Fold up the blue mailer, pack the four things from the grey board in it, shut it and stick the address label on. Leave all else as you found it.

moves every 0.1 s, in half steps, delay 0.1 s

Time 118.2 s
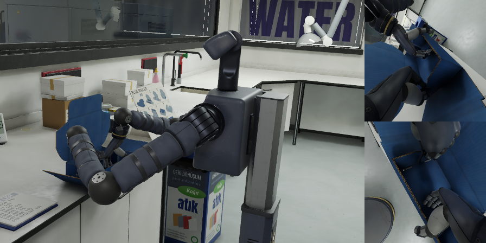C514 R446651642546589502411546496058t514503624i521575624m504578624r488581622l472584609e499618699 L411647617464592514465501406000t515461624i517450625m506455563r490457556l478458551e452619521

R494512502t501506501i500502501m500502501r500493500l500492500
R494512502501500497500t501514501i500496501m500498501r500491500l500490500
Rt501522499i500492499m500495500
Rt501519499i500493499 L497514499502500506500
Rt500510500i500498500m500500501 L501516497506500519500
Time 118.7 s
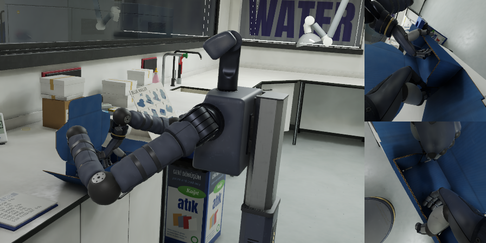C514 R446651642546589502411546495044t516514624i521570624m504575624r488573622l472575609e499618699 L411647617463592515465501406000t515461624i517450625m506455563r490457556l478458551e452619520

Rt500500501i500503501m500502501 L503518497510500526500
Rt499496501i500505501m500503501 L503518497512500530500
Rt499496500m500504501 L503518497512500532500
Rt500497500i500504500 L503518497512500532500
Rt500498500i500505500m500505501 L501518497512500532500
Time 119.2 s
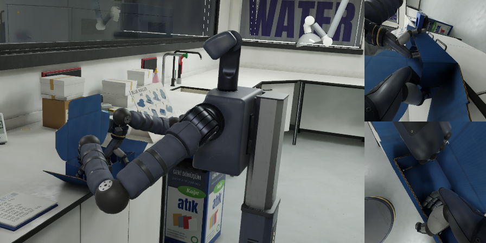C514 R446651642546589502411546496046t515511624i521570625m504573624r488573622l472574609e499618699 L412647617439576524465502406000t515461624i517450625m506455563r490457556l478458551e458621512

Rt500498500i500505501 L501518497512500530500
L501518497509500527500t511467483i507531483
Rt500499500i500505501 L499518498507500523500
R503494501500500506500i500507501m500506501r500501500l500502500 L499516498505500517500
R511476501499500517500i500510501m500509501r500507500l501505501 L499516498504500511500
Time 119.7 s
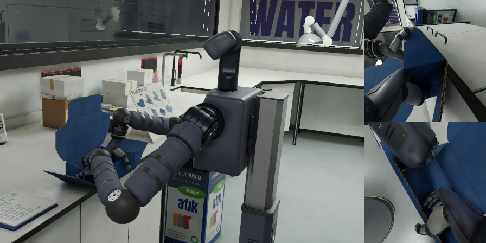C514 R446651642546589502411546496050t515508624i521572625m504574624r488573622l472574609e499618699 L412648617423555531464503407000t515461624i517450625m506455563r490457556l478458551e467625507

R517446501497500530500i500510500m500508501r500512500l500511500 L497516499502500506500
R519422500498500540500t500505500i500503500m500502501r500506500l500507500
R519412513498500547500m500499500l500503499
R519416532497500549500
R522432562496496545500
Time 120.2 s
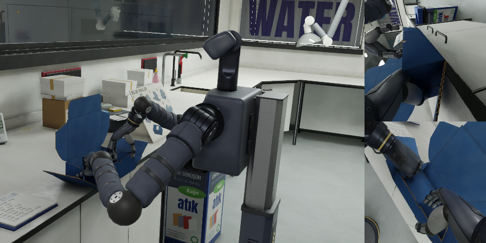C514 R449636643517599501402517495055t515511624i521581625m504582625r488582622l472584609e504616707 L412647617421553532464504407000t516461624i517450625m506455563r490457556l478458551e468626506

R529452591495490537500 L497516499499500504500
R530472608493474525500
R528486609492454515500
R527490605491444511500
R524490602491442511500
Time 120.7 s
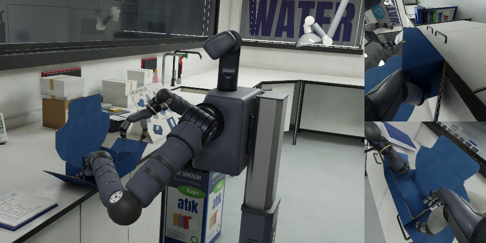C514 R457623669486599493406484470053t516513624i521581625m504581625r488581622l473584609e535612730 L412647617421553532464503407000t516461624i517450625m506455563r490457556l478458551e468626506

R521490600491444511500
R522492602489446512500
R521492605489444512500
R521490605491442511500
R518494601490442509500
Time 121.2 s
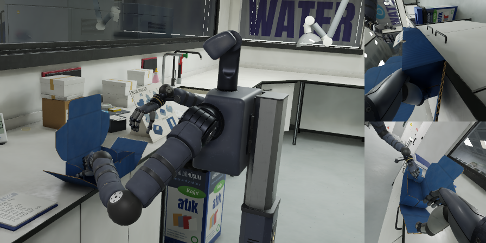C514 R464620696482596476436470429053t516513624i521581625m504581625r488581622l473584609e560604737 L412647617421553532464503407000t516461624i517450625m506455563r490457556l478458551e468626506

R512504597490446509500
R492528587494460506500
R462564571
R451594543499494498500
R462612512e464530480
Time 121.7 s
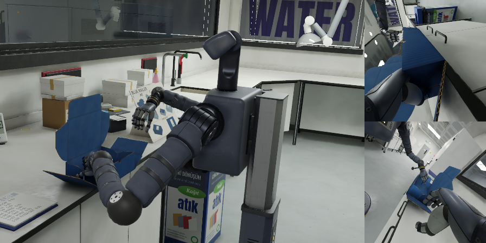C514 R462628719485592465465462414053t515513624i521581625m504581625r488581622l473584609e548609735 L412647617421553532464503407000t516461624i517450625m506455563r490457556l478458551e468626506

R479594494
R492546494
Lt509466482i507530483
hold
hold
hold
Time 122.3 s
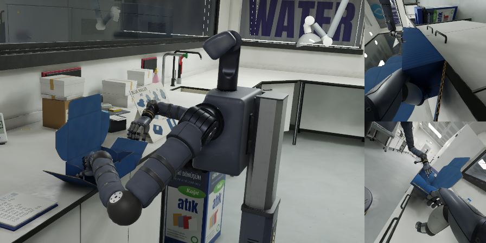C514 R458643719486593465465462414053t515513624i521581625m504581625r488581622l473584609e543614732 L412647617421553532464503407000t516461624i517450625m506455563r490457556l478458551e468626506

hold
R496502499
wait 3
R479522467
R461534437
R467500441
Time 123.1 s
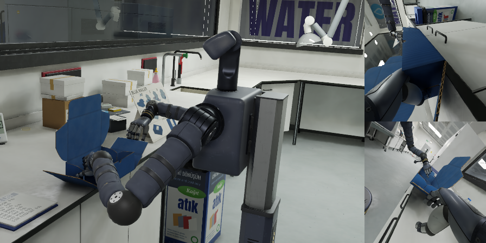C514 R458643719486593465465462414053t515513624i521581625m504581625r488581622l473584609e541615731 L412647617421553532464503407000t516461624i517450625m506455563r490457556l478458551e468626506

R480452462
R485432467
R485434459
R480440450
R475446443e475484500
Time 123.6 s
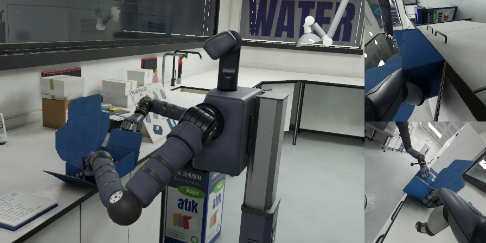C514 R451637705486593465465463414053t515513624i521581625m504581625r488581622l473584609e537614730 L412647617421553532464503407000t516461624i517450625m506455563r490457556l478458551e468626506

R471456436
R471464434
R475476443
R481484454m500501501
R478492452
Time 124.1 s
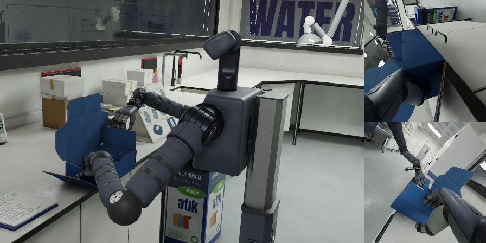C514 R444623687486593465465463414053t515513624i521581625m504580625r488581622l473584609e530612728 L412647617421553532464503407000t516461624i517450625m506455563r490457556l478458551e468626506

R476500445
R475514443m500502500
R478530450
R483542461m500503500
R486548471i501503500
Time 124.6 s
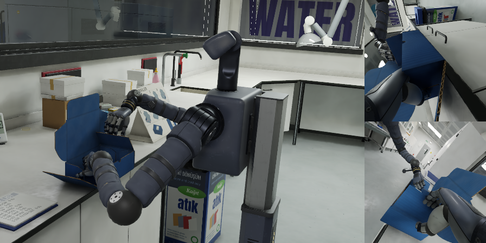C514 R439624675486593465465462414052t515513624i520578625m504580626r488581622l473584609e523615723 L412647617421553532464503407000t516461624i517450625m506455563r490457556l478458551e468626506

R490550480i501504500e499516492
R492546488i501503500
R497530497i500501500
hold
Ri500499500m501498500
